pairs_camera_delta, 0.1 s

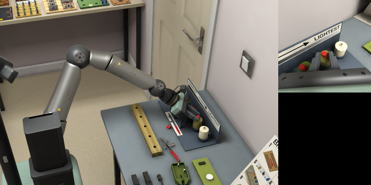R 254 106 1697, 79 56 23, -21 62 -76, 24. Base. Camera 1241, 1 -77 -63

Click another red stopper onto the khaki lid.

position x=+0 y=-4 z=-3 | base forward=+0 left=+0 turn_left=+0.0
